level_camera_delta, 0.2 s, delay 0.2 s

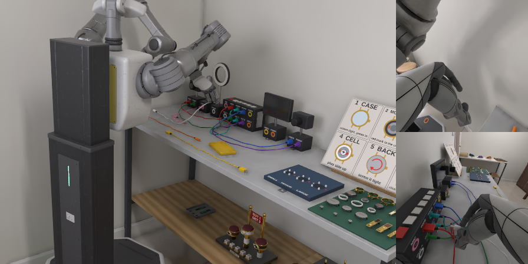R 118 533 2059, 43 88 19, 43 -1 -90, 0, tips 18 41 122, 19 60 123, 7 49 67, -11 47 60. L -287 399 1970, -12 81 57, 98 0 20, 17, tips 16 -27 122, 17 -73 124, 7 -47 80, -11 -43 71. Base. Camera 655, 2 32 95, 100 -6 0

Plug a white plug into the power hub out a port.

R506563529500480502500t505535479i508469475m500500500r500500500 L500500500500500500499t500500500i500501500m500500500r500500500 B500500500
